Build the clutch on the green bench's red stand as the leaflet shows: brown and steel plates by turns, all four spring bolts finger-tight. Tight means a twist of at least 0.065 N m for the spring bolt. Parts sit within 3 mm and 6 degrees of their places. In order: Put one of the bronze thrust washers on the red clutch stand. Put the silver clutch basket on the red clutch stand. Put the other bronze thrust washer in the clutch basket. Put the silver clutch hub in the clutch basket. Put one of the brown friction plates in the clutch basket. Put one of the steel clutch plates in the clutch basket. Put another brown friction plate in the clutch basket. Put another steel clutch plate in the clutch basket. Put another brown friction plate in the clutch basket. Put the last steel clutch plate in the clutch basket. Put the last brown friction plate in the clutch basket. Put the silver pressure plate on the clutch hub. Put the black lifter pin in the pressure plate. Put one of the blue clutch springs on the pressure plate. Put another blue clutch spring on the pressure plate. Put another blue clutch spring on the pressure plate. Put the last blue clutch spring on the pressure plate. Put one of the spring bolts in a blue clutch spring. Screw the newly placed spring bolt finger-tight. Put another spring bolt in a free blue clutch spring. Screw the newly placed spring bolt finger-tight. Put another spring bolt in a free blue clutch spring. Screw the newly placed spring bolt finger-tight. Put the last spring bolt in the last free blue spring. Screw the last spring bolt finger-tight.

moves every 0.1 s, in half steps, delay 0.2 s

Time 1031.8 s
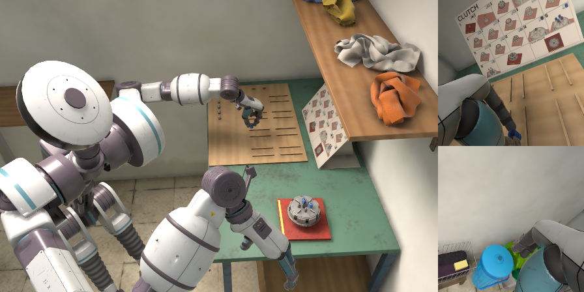C544 R520721378501600500575499434119t521486652i530630654m506630655e425723328 L527809607496600498407495463002t522458653i524427655m509445579e390762609

L540486394498512504500
L540488394497512505500
L540488394497512505500e584494512
L540488394498512504500e585492511
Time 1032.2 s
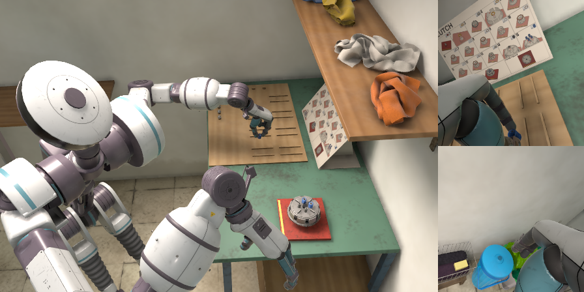C544 R520721378501600500575499434119t521486652i530630654m506630655e425723328 L535806585493600497405492471002t522458653i524427655m509445579e403763612

L539486396498512504500e589492506
L539486396496512503500e595492500
L540488394496510503500e598488499
L540488394498510504500
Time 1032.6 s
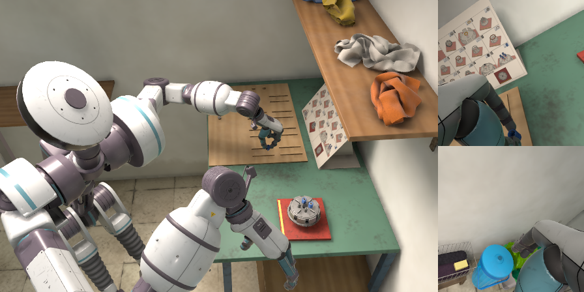C544 R520721378501600500575499434119t521486652i530630654m506630655e425723328 L542804564490599497403489479002t522458653i524427655m509445579e420762614

L540488394498510504500
L540488394498512504500
L539488396498510504500e609474482
L540486394496510503500e610462479
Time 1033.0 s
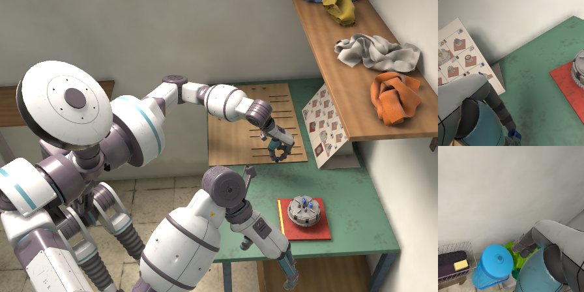C544 R520721378501600500575499434119t521486652i530630654m506630655e425723328 L550801542487599497402487487002t522458653i524427655m509445579e441759613

L538488393496510503500e611456474
L540490394497510501500e612448468
L539494396499508502500
L539494396497506501500
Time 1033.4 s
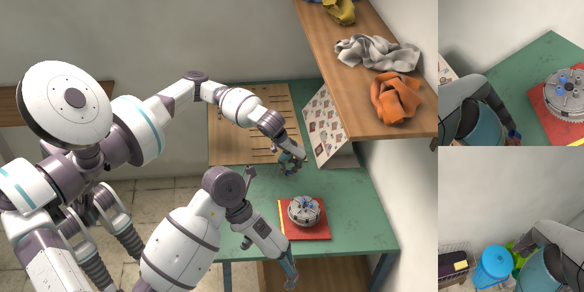C544 R520721378501600500575499434119t521486652i530630654m506630655e425723328 L558799521484599497401484494002t522458653i524427655m509445579e464751609

L535498403497506501500
L530498412
L527500426
L523504435498502499500
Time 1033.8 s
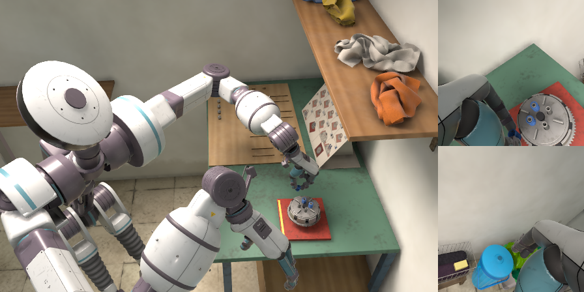C544 R520721378501600500575499434119t521486652i530630654m506630655e425723328 L565798500482598497402482499002t522458653i524427655m509445579e487738600

L518508448
L514508460
L509510478
L504512488
